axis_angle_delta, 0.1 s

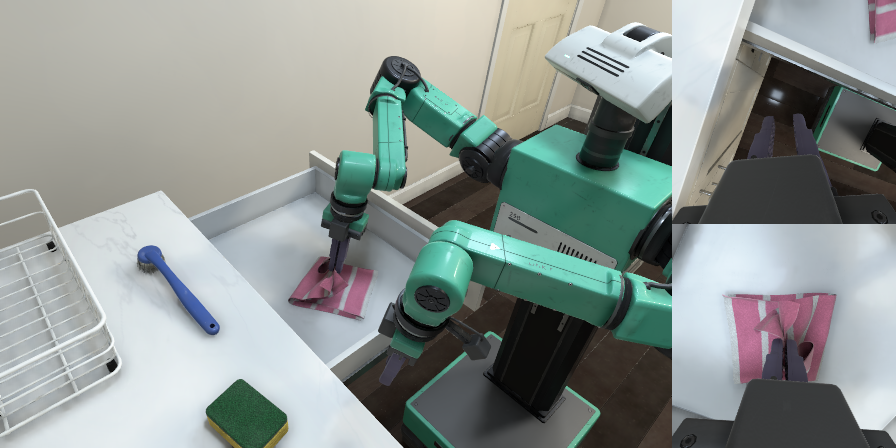R 410 -287 855, 12 -8 -99, 47 -88 12, 3. L 523 -21 900, 4 -21 -98, -89 -46 6, 20. Camera 849 239 1500, -50 -61 -62, -77 64 0

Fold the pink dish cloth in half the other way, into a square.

right position: -1.5 2.2 -3.1; rotation: -0.59 0.81 -0.06 4.5; gripper: 0.0
left position: 0.0 0.0 0.0
